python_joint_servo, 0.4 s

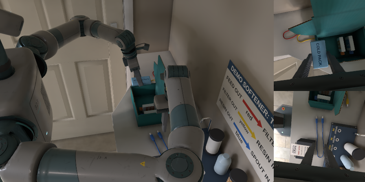R joints 95 22 -90 102 -85 91 -11, 572 -45 207, 0 0 -100, 100 2 0, 32. L joints 56 64 -56 128 67 -92 56, 528 351 124, 26 0 -97, -2 -100 0, 54. Torso joints 758. Base. Camera 344 -628 978, 12 72 -68, 98 -17 0
right.servo_j([1.653, 0.390, -1.563, 1.782, -1.487, 1.591, -0.200])
right.gripper.move(0.032)
left.servo_j([0.977, 1.125, -0.984, 2.226, 1.176, -1.605, 0.969])
left.gripper.move(0.054)
torso.move(0.758)
base.move(0.000, 0.000, 0.000)

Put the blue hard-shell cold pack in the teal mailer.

right.servo_j([1.657, 0.391, -1.563, 1.784, -1.485, 1.596, -0.189])
left.servo_j([1.009, 0.988, -1.036, 2.243, 1.121, -1.684, 1.114])
left.gripper.move(0.044)
